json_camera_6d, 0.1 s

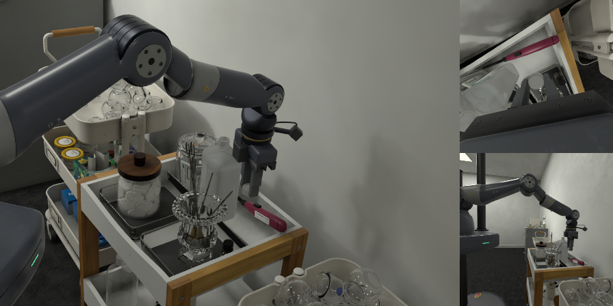R 43 73 1391, -10 85 51, 42 50 -75, 30. Camera 1515, 10 -85 -51
{"arm": {"position": [0.043, 0.073, 1.391], "rotation": [0.900, -0.141, 0.413, 0.424, 0.501, -0.754], "gripper": 0.030}}

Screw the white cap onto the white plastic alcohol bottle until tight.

{"arm": {"position": [0.045, 0.021, 1.367], "rotation": [0.891, -0.176, 0.419, 0.448, 0.498, -0.742], "gripper": 0.000}}
